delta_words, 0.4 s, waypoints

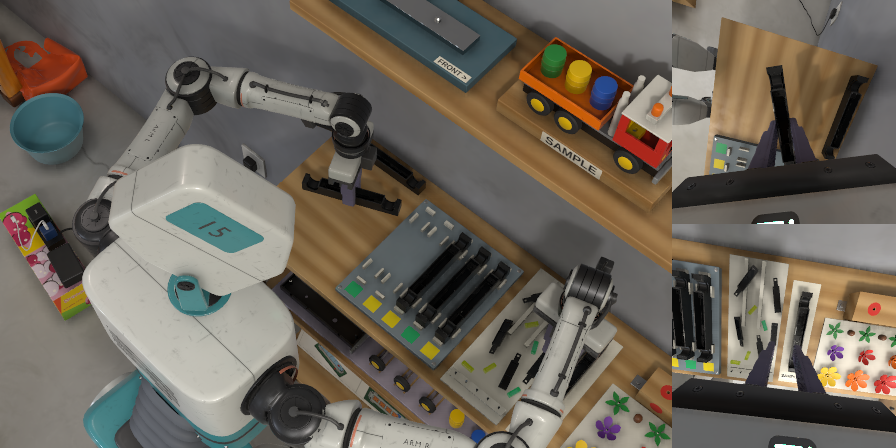R 358 1627 679, 0 100 0, 74 0 -68, 34. L -5 1656 1033, 0 100 0, 32 0 95, 23. Base. Camera 1734, -2 86 50, 100 2 0

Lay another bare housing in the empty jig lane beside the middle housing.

R right 0 L right 33 near 33 cw 32 close 6 B500500500
